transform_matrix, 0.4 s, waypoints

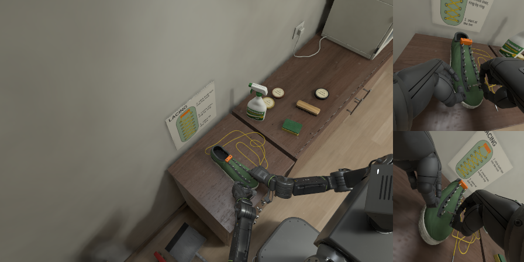R 455 -14 85, 31 -8 -95, 95 1 31, 0, tips 15 32 90, 16 44 92, 6 37 57, -8 35 51, -18 34 46. L 456 38 79, -1 -77 -63, -97 -14 20, 5, tips 14 -27 90, 15 -52 91, 6 -37 62, -8 -34 55, -18 -33 50. Base. Camera 256 398 1295, 41 -29 -86, -71 -70 -10
right matrix: 0.017 0.950 0.311 0.455 0.997 0.008 -0.079 -0.014 -0.078 0.311 -0.947 0.085; gripper: 0.000; thumb: 0.015 0.032 0.090; index: 0.016 0.044 0.092; middle: 0.006 0.037 0.057; ring: -0.008 0.035 0.051; little: -0.018 0.034 0.046
left matrix: 0.242 -0.970 -0.013 0.456 -0.617 -0.144 -0.774 0.038 0.749 0.196 -0.633 0.079; gripper: 0.005; thumb: 0.014 -0.027 0.090; index: 0.015 -0.052 0.091; middle: 0.006 -0.037 0.062; ring: -0.008 -0.034 0.055; little: -0.018 -0.033 0.050
base: 0.000 0.000 0.000

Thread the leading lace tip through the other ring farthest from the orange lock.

right matrix: 0.021 0.951 0.307 0.454 0.996 0.008 -0.091 -0.015 -0.089 0.308 -0.947 0.076; thumb: 0.015 0.035 0.088; index: 0.016 0.042 0.091; ring: -0.008 0.034 0.051; little: -0.017 0.034 0.045
left matrix: 0.230 -0.973 -0.009 0.456 -0.625 -0.141 -0.768 0.038 0.746 0.183 -0.641 0.078; thumb: 0.014 -0.028 0.090; little: -0.018 -0.032 0.050
